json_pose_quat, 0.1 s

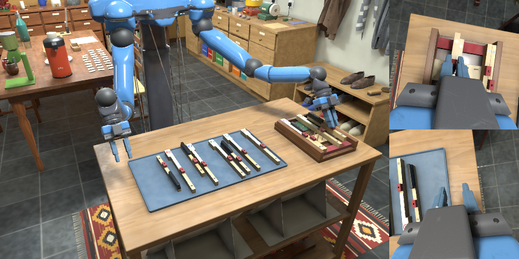R 653 -394 128, 61 1 -79, 2 -100 0, 34. L 798 468 104, 62 -1 -79, -3 -100 -1, 12. Base. Camera 1559 -524 775, -78 35 -52, 43 90 -2
{"right": {"position": [0.653, -0.394, 0.128], "rotation": [0.005, -0.946, -0.009, -0.323], "gripper": 0.034}, "left": {"position": [0.798, 0.468, 0.104], "rotation": [0.000, -0.945, 0.014, -0.326], "gripper": 0.012}, "base": [0.000, 0.000, 0.000]}

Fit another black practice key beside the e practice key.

{"right": {"position": [0.653, -0.395, 0.128]}, "left": {"position": [0.798, 0.468, 0.099], "gripper": 0.000}}
